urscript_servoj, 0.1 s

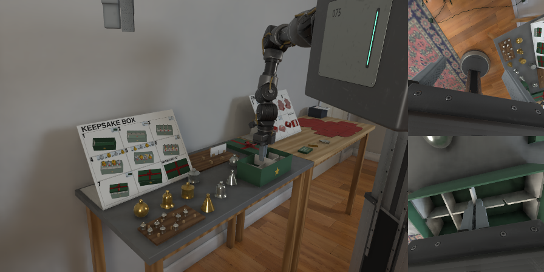R joints 38 91 -117 114 -12 -23 -37, 113 -551 70, 0 0 -100, -76 -65 0, 3. L joints 130 6 -117 72 -84 44 149, 570 116 574, 1 0 -100, 0 -100 0, 110. Torso joints 873. Base. Camera 484 585 546, -9 -95 -31, -100 9 3
servoj([0.6572, 1.5885, -2.0406, 1.9852, -0.2012, -0.3967, -0.6444]) # right
rq_move(249) # right
servoj([2.2712, 0.0980, -2.0356, 1.2526, -1.4629, 0.7690, 2.5997]) # left
rq_move(0) # left
set_torso([0.873])
set_base([0.000, 0.000, 0.0000])

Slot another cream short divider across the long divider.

servoj([0.6283, 1.5257, -2.0571, 1.9251, -0.1521, -0.3923, -0.6352]) # right
rq_move(255) # right
servoj([2.2708, 0.0972, -2.0364, 1.2512, -1.4630, 0.7694, 2.5989]) # left
set_base([0.000, 0.000, -0.0002])
